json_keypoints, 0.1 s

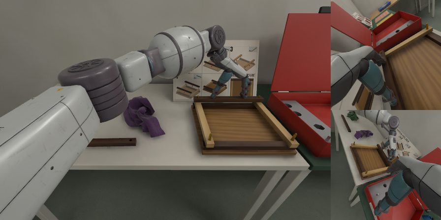R 602 -552 231, 1 0 -100, 77 64 1, 119, tips 21 -12 152, 30 128 154, 6 128 155. L 872 -280 87, 0 0 -100, -6 100 0, 117, tips 20 11 152, 30 -127 155, 6 -126 155. Base. Head 0 35. Camera 266 1 433, 82 0 -58, 0 -100 0
{"right": {"points": [600.9, -552.4, 350.7, 548.6, -596.5, 230.0, 655.7, -507.9, 231.3], "thumb": [21.5, -12.1, 152.2], "index": [29.8, 128.3, 154.0], "middle": [5.6, 128.5, 154.7]}, "left": {"points": [872.0, -279.7, 207.2, 868.4, -211.7, 86.9, 876.3, -348.6, 87.5], "thumb": [20.0, 11.3, 152.5], "index": [29.6, -126.7, 154.6], "middle": [6.2, -125.8, 154.6]}, "base": [0.0, 0.0, 0.000], "head": [-0.001, 0.619]}

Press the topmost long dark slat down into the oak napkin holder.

{"right": {"points": [603.8, -553.0, 348.8, 551.2, -597.1, 228.3, 658.3, -508.5, 229.3], "thumb": [21.4, -12.5, 152.7], "index": [29.8, 128.4, 154.0], "middle": [5.7, 128.4, 154.6]}, "left": {"points": [873.3, -280.5, 185.1, 869.3, -212.4, 65.4, 877.3, -347.6, 64.9], "thumb": [22.1, 9.3, 153.5], "index": [30.0, -126.0, 154.9], "middle": [6.3, -126.0, 154.6]}, "base": [0.1, 0.0, 0.000], "head": [0.001, 0.619]}
